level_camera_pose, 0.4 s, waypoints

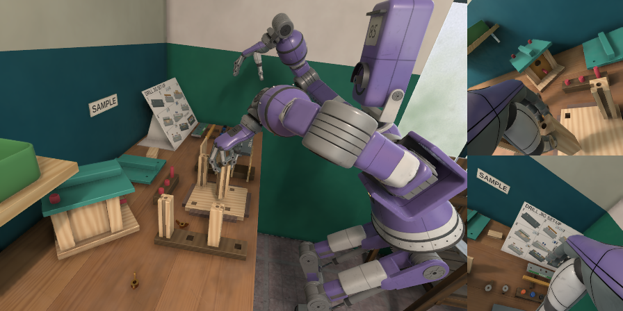R 78 150 1055, 0 100 0, -93 0 38, 96, tips 15 -12 123, 21 106 124, 4 106 125, -13 107 122. L 12 360 635, 0 100 0, 92 0 40, 23, tips 16 -28 124, 25 -67 125, 8 -67 125, -10 -43 56. Base. Camera 516, 5 45 89, 99 -11 0
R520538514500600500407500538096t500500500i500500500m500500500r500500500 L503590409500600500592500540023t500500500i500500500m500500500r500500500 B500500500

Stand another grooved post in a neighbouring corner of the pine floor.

R519538514500600500407500537096 L509591421500600500599500510009t504463483i497519493m498521491 B500499500
